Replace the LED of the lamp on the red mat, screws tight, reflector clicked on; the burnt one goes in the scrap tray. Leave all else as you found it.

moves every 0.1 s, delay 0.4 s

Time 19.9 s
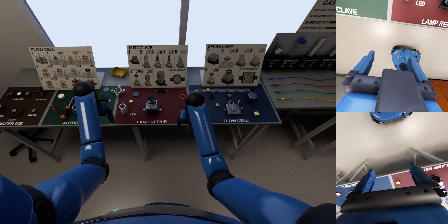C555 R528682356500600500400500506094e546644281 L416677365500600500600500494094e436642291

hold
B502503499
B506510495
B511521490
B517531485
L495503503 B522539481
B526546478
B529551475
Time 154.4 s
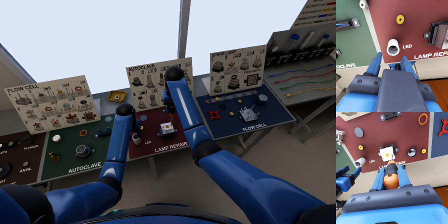C555 R506665373499600500598501518032e533629302 L453700356499600500599501489056e448648276

R500506500501524500500
R499502500501547500500
R499502501500557500500
R499502501500559500500
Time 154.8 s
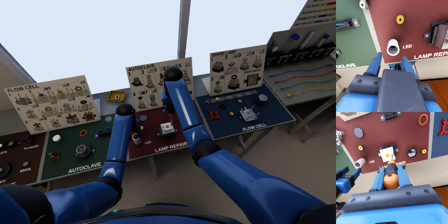C555 R505667374500600500598500518032e533629301 L453700356499600500599501489056e448648276

R499502501500559500500
R499502501500559500500
R500502501500559500500
R500502501500560500500
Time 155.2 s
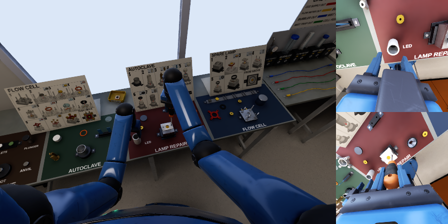C555 R505668374500600500592500460032e533629302 L453700356499600500599501489056e448648277

R500502501500560500500
R500502501500559500500
R501502501500559500500
R501502501500559500500
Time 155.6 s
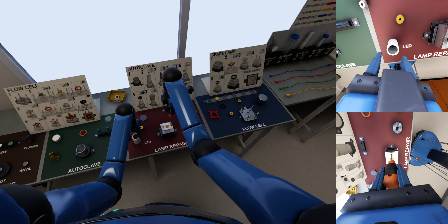C555 R505668374500600500527500404032e532628302 L453700356499600500599501489056e448648276

R501502500500560500500
R501502500501559500500
R502502500501559500500
R502502500500560500500
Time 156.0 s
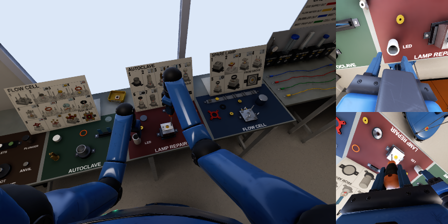C555 R505668375501600500441500419032e532628302 L453700356499600500599501489056e448648276

R501503500500560500500
R501503499500559500500
R501503499501559500500
R501503498501560500500
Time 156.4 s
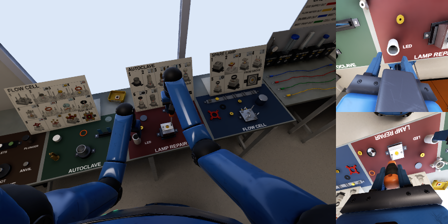C555 R505668375501600500400501496032e533628303 L453700356499600500599501489056e448648277

R501503498501560500500
R500503499501559500500
R500503499500559500500
R500503499501559500500
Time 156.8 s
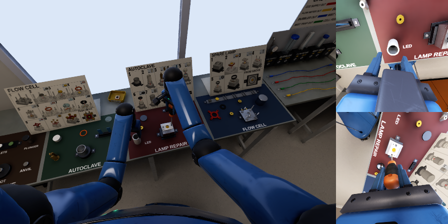C555 R506668375501600500435501576032e533628303 L453700356499600500599501489056e448648277

R500503499501559500500
R499503499501556500500
R499503500500539500500
R500503500500519500500
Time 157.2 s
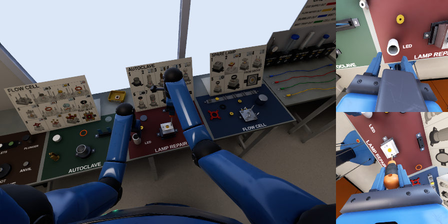C555 R506668374501600500519500598032e533629302 L453700356499600500599501489056e448648277

R500503500500508500500
hold
hold
R501498500500495500500
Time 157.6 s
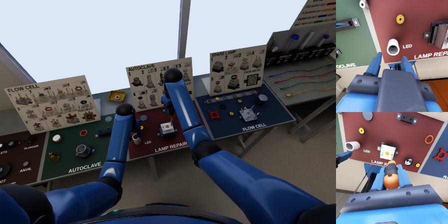C555 R505668374501600500581499558032e533629302 L453700356499600500599501489056e448648277

R501494500500487501500
R501494501500469500500
R501497501500451500500
R500499500500443500500
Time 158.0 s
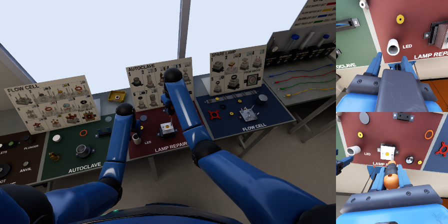C555 R505668374501600500585499552032e533629302 L453700356499600500599501489056e448648277

R500499500500442500500
R501499501500441500500
R501499501500441500500
R500500501499442500500
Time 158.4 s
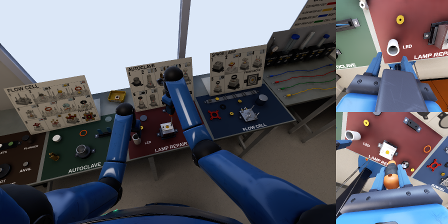C555 R506666374501600500553500585032e533629302 L453700356499600500599501489056e448648276

R499500501499442500500
R499499501500441500500
R499499500500441500500
R499499500500441500500
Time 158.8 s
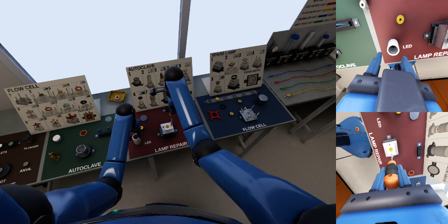C555 R506666374501600500467500595032e533629302 L453700356499600500599501489056e448648276

R499499500500442500500
R499500500500442500500
R499500500499441500500
R498500499499441500500
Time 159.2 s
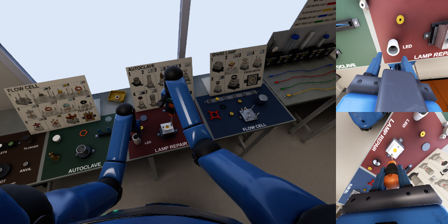C555 R506666375501600500406501533032e533628302 L453700356499600500599501489056e448648276

R498499499500441500500
R499499498500441500500
R500499498500442500500
R500500498500442500500
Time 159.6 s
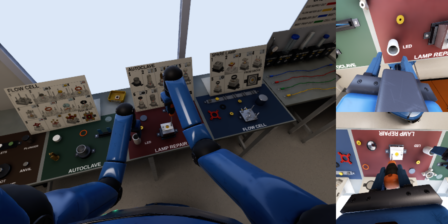C555 R505666375500600500415500447032e532628303 L453700356499600500599501489056e448648276

R500500499500445500500
R500499499500466500500
R500499500500489500500
R500500500500498500500
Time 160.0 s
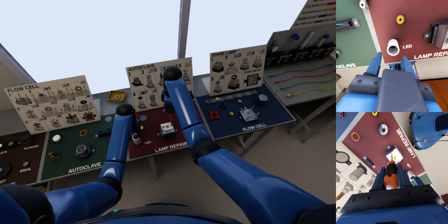C555 R505666374501600500488500401032e532628302 L453700356499600500599501489056e448648276

hold
R500499499
R500499499500497500500
R500499499500480501500
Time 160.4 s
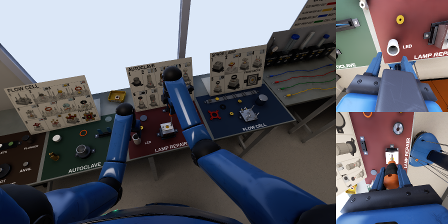C555 R505666374501600500540500408032e532628302 L453700356499600500599501489056e448648276

R500500498500465501500
R500504498500474500500
R500507499500495500500
R500505500500524500500
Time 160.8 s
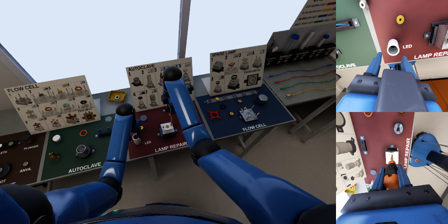C555 R505666374501600500542500409032e532628302 L453700356499600500599501489056e448648276

R500503501500548500500
R500502501500557500500
R500502501499559500500
R500502501499560500500
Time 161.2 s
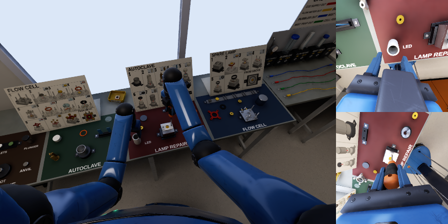C555 R505668374500600500568500427032e533629301 L453700356499600500599501489056e448648276

R501502501500560501500
R501502500500559501500
R501502500500560500500
R501502500499560500500
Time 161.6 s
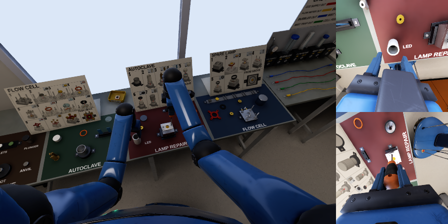C555 R505668374500600500496500400032e533629302 L453700356499600500599501489056e448648277

R501502500499559501500
R501502499499559501500
R501502499500560501500
R501503499500560501500
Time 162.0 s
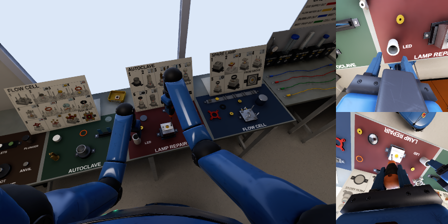C555 R505668375500600501419501441032e533629302 L453700356499600500599501489056e448648277

R501503499500560501500
R500503499500559501500
R500503499499559501500
R500503499499560501500
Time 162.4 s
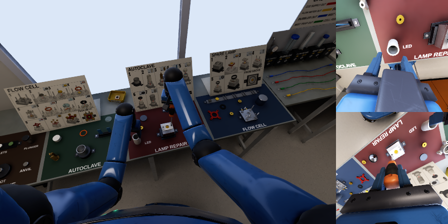C555 R506668375500600500404500526032e533629302 L453700356499600500599501489056e448648276

R499503498500560501500
R499503498500559501500
R499503498500559501500
R498503499500560501500
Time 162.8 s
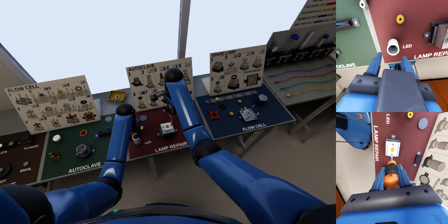C555 R506668375501600500460500592032e533629302 L453700356499600500599501489056e448648277

R498502499500555500500
R499498500
R500494500500500501500
R500494501500472501500
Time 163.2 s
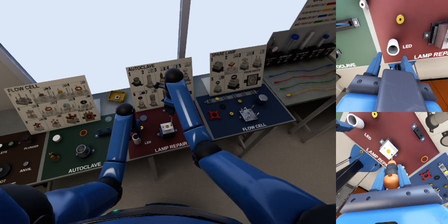C555 R506668374500600500547500588032e533629301 L453700356499600500599501489056e448648277

R501497501500451500500
R501498500500443500500
R501499500500442500500
R501499501500442500500
